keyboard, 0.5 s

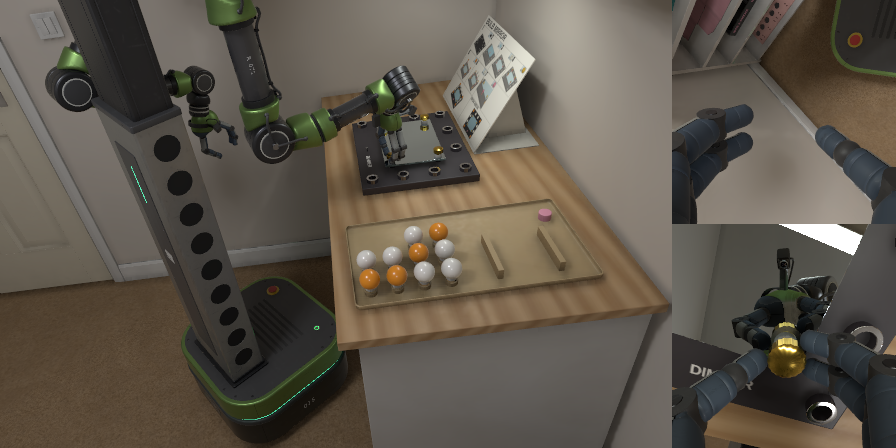R 66 728 1249, 1 100 0, 47 0 -88, 24, tips 0 -21 144, 12 20 146, -12 20 146. L -452 752 1447, 30 92 25, -70 39 -60, 46, tips 0 32 145, 12 -31 147, -12 -30 147. Base. Camera 1594, -7 61 79, 99 12 0

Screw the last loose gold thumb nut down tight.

R> f1 e19 x19 thumb 0 5 -1 index 0 -5 -2 middle 0 -5 -1
